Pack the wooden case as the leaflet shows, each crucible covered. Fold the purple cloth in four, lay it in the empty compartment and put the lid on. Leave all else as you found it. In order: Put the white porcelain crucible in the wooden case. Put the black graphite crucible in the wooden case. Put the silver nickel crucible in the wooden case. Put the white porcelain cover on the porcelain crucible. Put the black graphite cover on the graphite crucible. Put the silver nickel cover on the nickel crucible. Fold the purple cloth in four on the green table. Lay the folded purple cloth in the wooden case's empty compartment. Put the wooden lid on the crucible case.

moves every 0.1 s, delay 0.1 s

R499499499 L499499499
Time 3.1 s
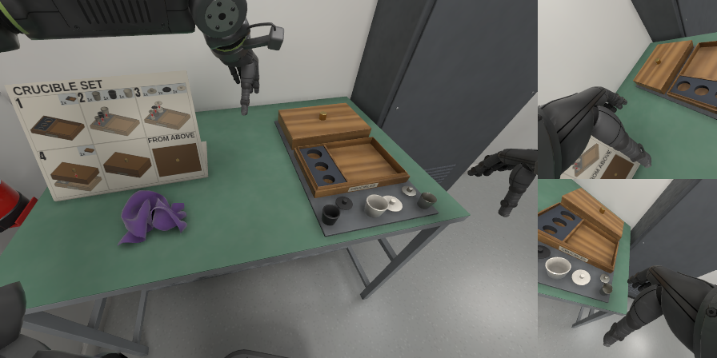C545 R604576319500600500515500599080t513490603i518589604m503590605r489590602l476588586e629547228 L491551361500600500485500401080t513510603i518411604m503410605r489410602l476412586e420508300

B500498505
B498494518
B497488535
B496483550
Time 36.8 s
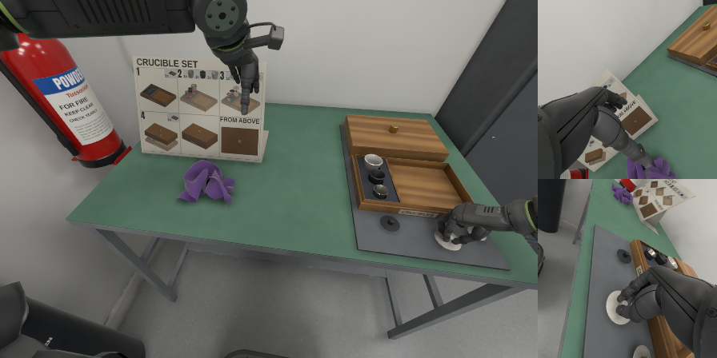C545 R605612314500600500427500568004t513529605i520543606m505548605r492534554l482533549e630554228 L491551361500600500485500401080t513510603i518411604m503410605r489410602l476412586e421508300

R499459500t501512496m499491496r500500498l501500498
R497450502r500500498
R491455514
R484469531500499500500r500500498l500500498e497482534
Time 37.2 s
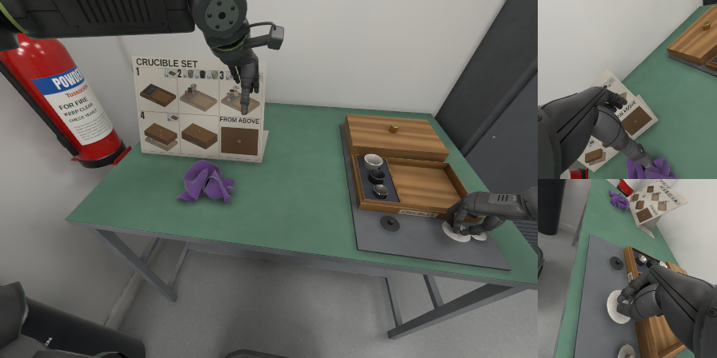C545 R605601315500600500427500568002t513530605i520542605m505549606r492534551l483533547e630553227 L490551361500600500485500401080t513510603i518411604m503410605r489410602l476412586e420508300

R478483547500498500500e495479550
R474492556500498499500
R472497559500498499500t500511496r500501498l500501498
R470499560501497500500
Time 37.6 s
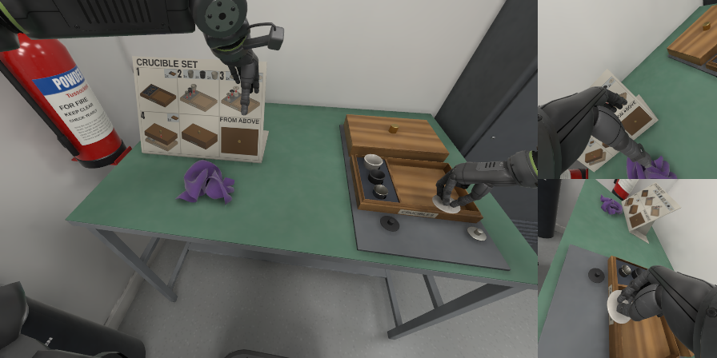C545 R598593328500600499426500567002t513531605i520542605m504549606r492534550l482533545e628547242 L490552361500600500485500401080t513510603i518411604m503410605r489410602l476412586e420508300

R470500561501497500500
R470500561e469495563
R470500561501498500500r500501499l500501499e463497563
R471500560501498500500e458502560
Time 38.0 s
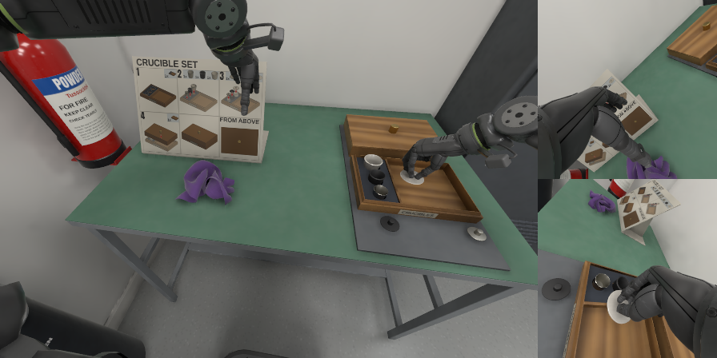C545 R589593350500600499423501564002t513530604i519542605m504549606r492535548l482534544e620544264 L491552361500600500485500401080t513510603i518411604m503410605r489410602l476412586e420508300

R473502556501497499500e454507556
R477504548i499496498r499501499e455510548
R483509533e465510534
R490514518502500500500
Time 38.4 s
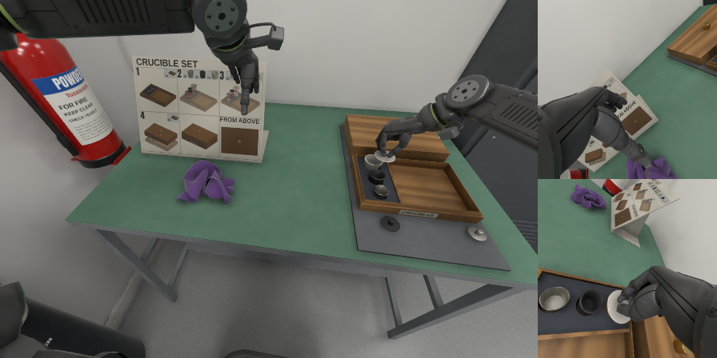C545 R580593369500600499422501562002t513530604i520542605m504549606r492536547l482535543e606544283 L491551361500600500485500401080t513510603i518411604m503410605r489410602l476412586e421507299

R496512507
R499507501501500500500
hold
hold
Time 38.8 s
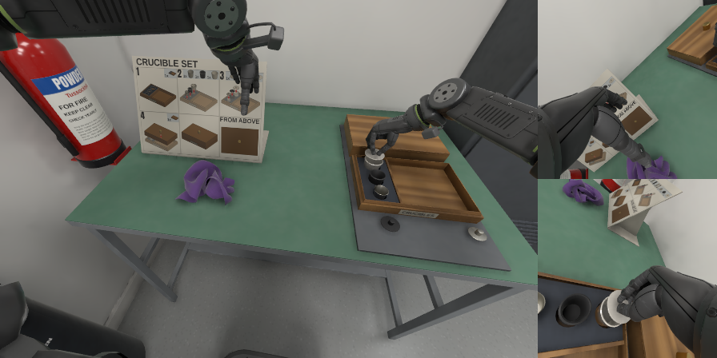C545 R577597374500600500421500562002t513530604i520542605m504549606r491536547l482535543e601547288 L490551361500600500485500401080t513510603i518411604m503410605r489410602l476412586e420507299

hold
R501503498
R502507497t500511496i499497499m500491495
R502510496
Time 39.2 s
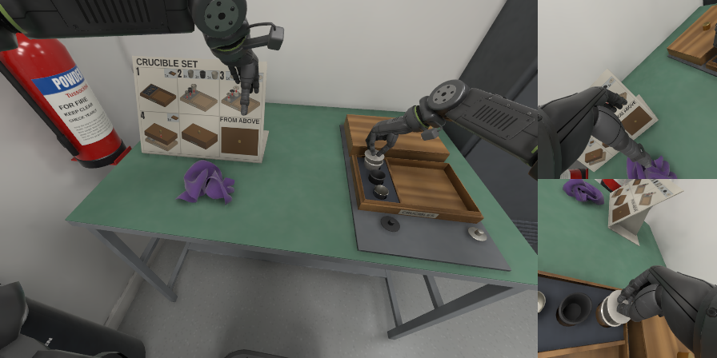C545 R578598374500600500421500562002t513530604i520542605m504549606r491536547l482535543e601547288 L491551361500600500485500401080t513510603i518411604m503410605r489410602l476412586e420507299

R501510497t500508497i499498499m500493496
Rt500503499i500499499m500498499
Rt500499500i500501500m500501501
R499500499t500499500m500502501
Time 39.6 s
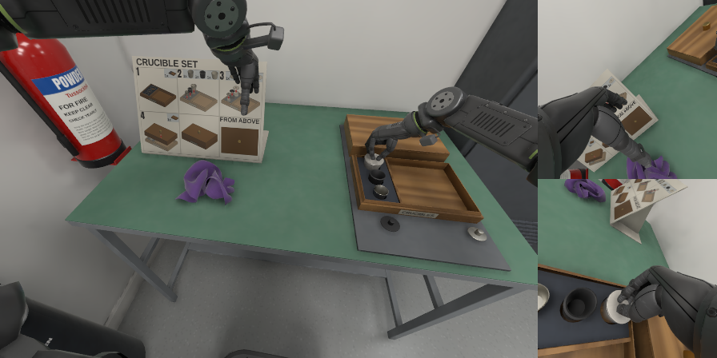C545 R578601374500600500421500562003t513530604i520542605m504549605r491536547l482535543e602549288 L490551361500600500485500401080t513510603i518411604m503410605r489410602l476412586e420508299

Rt500498500i500502500m500502500
Rt500498500i500503500m500503500
Rt500495500i501508500m500506500r500499501l500500501
Rt500493500i501514500m500507500
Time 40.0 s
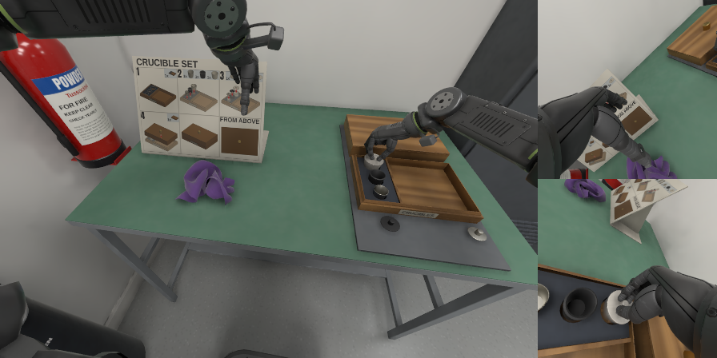C545 R578601374500600500421500562008t513527604i520544605m504551606r491536547l482535543e602549288 L491551361500600500485500401080t513510603i518411604m503410605r489410602l476412586e420508299

Rt500496500i500510500m501507499r500500504l500498504
Rr500499503l501497504
Ri499501501m501501500r500499506l501499504
Rm500498501l501500503
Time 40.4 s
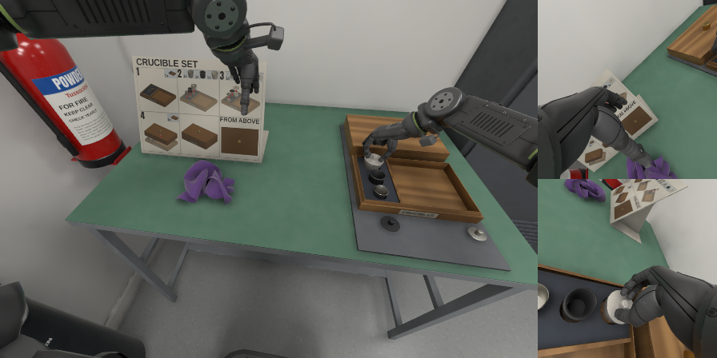C545 R578601374500600500421500562023t513522605i520556605m505559605r491535551l482533547e602549288 L491551361500600500485500401080t513510603i518411604m503410605r489410602l476412586e420508299

Rm500498500r500500504
hold
Rr500500501l500500501
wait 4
R500499498
hold
hold
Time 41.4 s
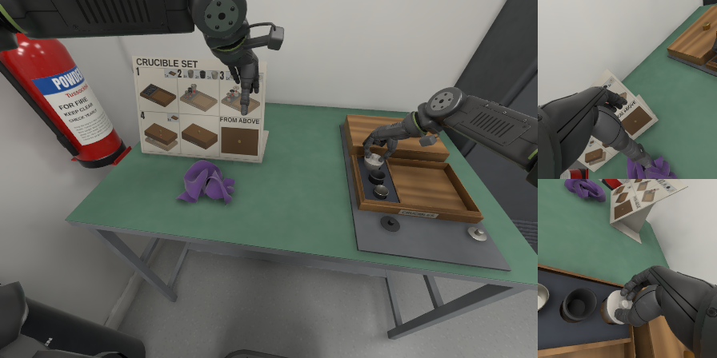C545 R578601374500600500421500562022t513522605i520557606m505557605r491534555l482533550e602549288 L491551361500600500485500401080t513510603i518411604m503410605r489410602l476412586e420508299

hold
R499490498
R499481496t500497500i500503500m500502500
R498476488t500496500i500504500m500504500
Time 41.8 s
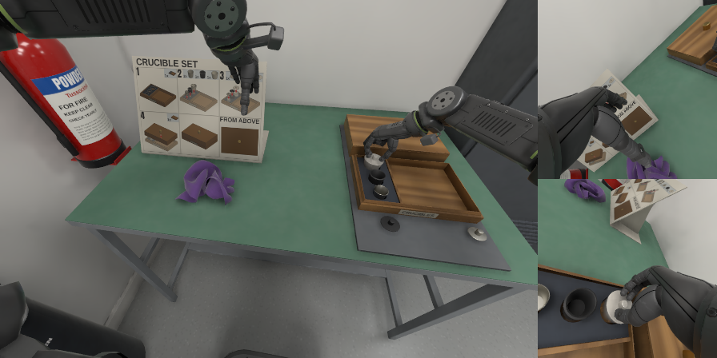C545 R578600373500600500422500562022t513522605i520557606m505557605r491534555l482533550e602549287 L490551361500600500485500401080t513510603i518411604m503410605r489410602l476412586e420508299

R498479477500499500500e517484482
R498488461500498500500
R497497449500497500500
R496504441500497500500
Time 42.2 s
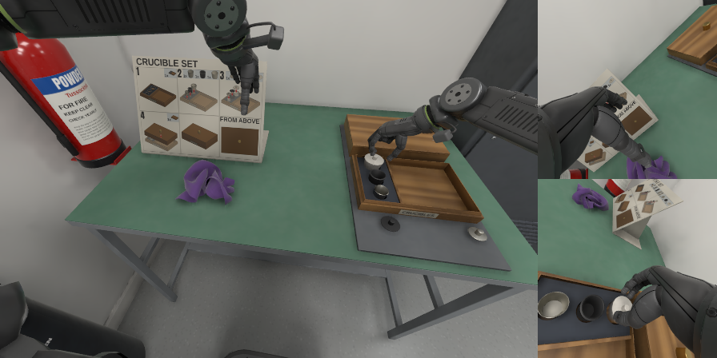C545 R578594365501600500421500561030t513518605i520560606m505561605r491534555l482533550e608544281 L491551361500600500485500401080t513510603i518411604m503410605r489410602l476412586e421507299

R496506438500497501500e532498455
R496507437499497501500
R495507438499496501500
R495508442
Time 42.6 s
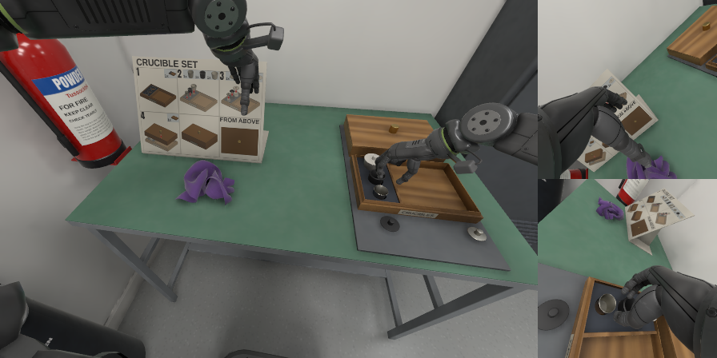C545 R577596344500600501419500558030t513518605i520560606m505561605r491534555l482533550e620543265 L490552361500600500485500401080t513510603i518411604m503410605r489410602l476412586e420508300

R496510448499497500500
R497513460
R498517473499498500500
R499520485
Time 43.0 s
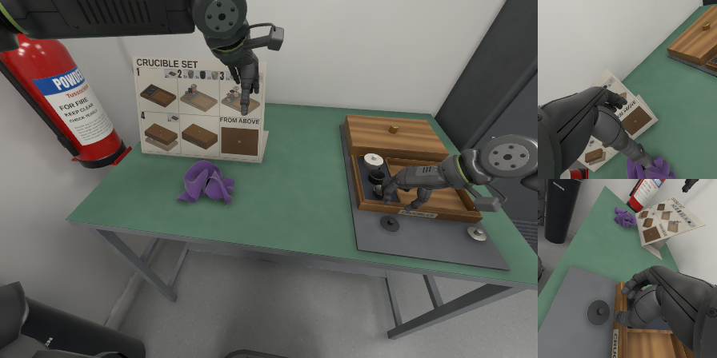C545 R575600328500600501417500556030t513518605i520560606m505561605r491534555l482533550e626546251 L490552361500600500485500401080t513510603i518411604m503410605r489410602l476412586e420508300

R499520493
R499515497
hold
hold
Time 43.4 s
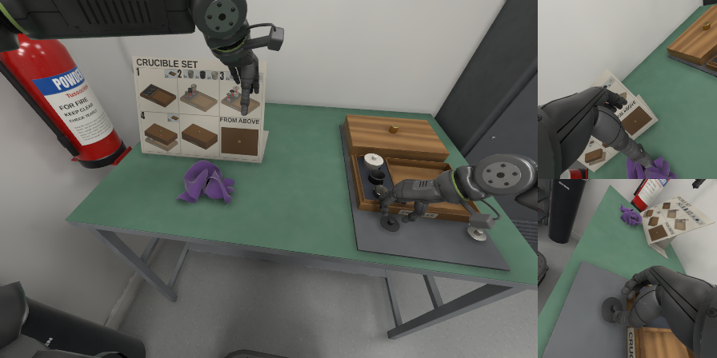C545 R575606325500600500416500555030t513518605i520560606m505561605r491534555l482533550e627548249 L491552361500600500485500401080t513510603i518411604m503410605r489410602l476412586e420508300

hold
hold
R498506500e499497503
R498512501t500504500i500496500m500498500
R498516501t500506500i500494500m500496500
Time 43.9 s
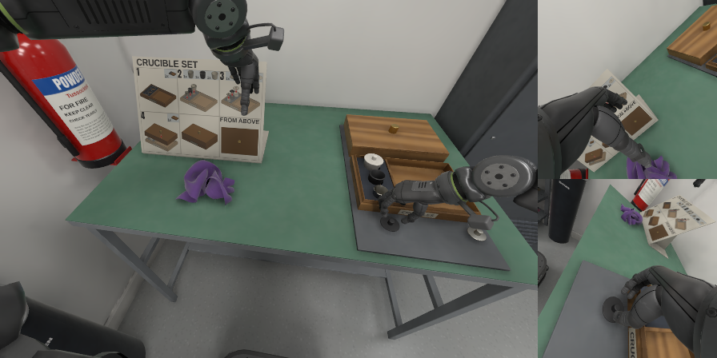C545 R575607325500600500416500555030t513518605i520560606m505561605r491534555l482533550e627548249 L491552361500600500485500401080t513510603i518411604m503410605r489410602l476412586e420508300

R498514500t500506500i500494500
R499510499t500505500i500494500m500496501
Rt500504500i500494500m500496501
Rt500504500i500494500m500495500
